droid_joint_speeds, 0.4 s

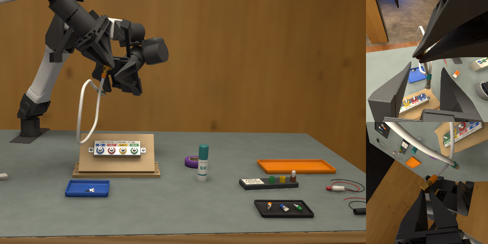R joints 44 7 68 59 104 -30, 401 -57 1116, 66 31 -68, -73 46 -50, 11. L joints 25 29 66 68 25 108, 390 -41 1090, -27 -87 -41, -96 30 1, 61. Camera 636 -1193 1255, -4 97 -23, 100 5 5

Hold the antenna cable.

[0.00, 0.00, 0.00, 0.00, 0.00, 0.00, 0.98, 0.13, 0.29, -0.31, -0.05, -0.10, 0.12, 0.25]
